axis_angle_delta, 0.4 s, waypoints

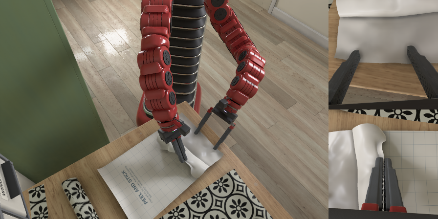R 717 154 853, 35 39 -85, 71 -71 -3, 2. L 608 230 815, 61 -40 -68, -55 -83 0, 80. Camera 1039 149 1595, -56 -11 -82, -19 98 0

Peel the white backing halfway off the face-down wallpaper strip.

right position: 0.0 0.1 -0.1; rotation: 0.63 0.26 0.73 0.5; gripper: 0.2
left position: 0.0 0.1 -1.0; rotation: 0.53 0.84 0.13 1.2; gripper: 8.0
